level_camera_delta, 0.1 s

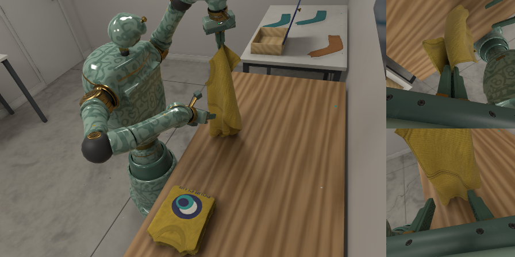R -32 685 849, 46 58 67, 83 -1 -56, 61. L 51 442 966, 3 98 18, -98 6 -19, 2. Base. Camera 947, -9 66 74, 99 13 0

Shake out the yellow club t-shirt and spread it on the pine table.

R500499500500507500500 L504500498497490498498 B500500500
